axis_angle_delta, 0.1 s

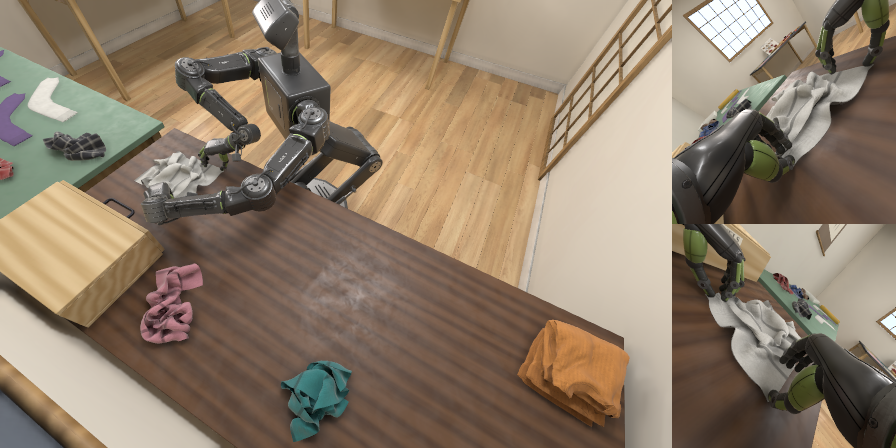R 390 38 24, 27 -16 -95, 81 -49 32, 45, tips 16 17 124, 21 77 125, 4 77 125, -13 78 122, -28 80 109. L 574 139 18, 0 -31 -95, 2 95 -31, 9, tips 15 -35 123, 21 -59 125, 4 -59 125, -13 -54 122, -28 -56 109. Base. Camera 422 985 886, -31 -47 -83, -87 49 5

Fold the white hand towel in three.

right position: -0.2 0.0 -0.7; rotation: -0.79 0.39 0.47 0.7; gripper: 6.4; thumb: -0.3 -1.9 0.0; index: 0.0 0.0 0.0; middle: 0.0 0.0 0.0; ring: 0.0 0.0 0.0; little: 0.0 0.0 0.0
left position: 0.0 0.0 -0.1; gripper: 1.1; thumb: 0.0 0.3 0.1; index: 0.0 0.0 0.0; middle: 0.0 0.0 0.0; ring: 0.0 -0.1 0.0; little: 0.0 0.0 0.0
base: 0.0 0.0 0.0
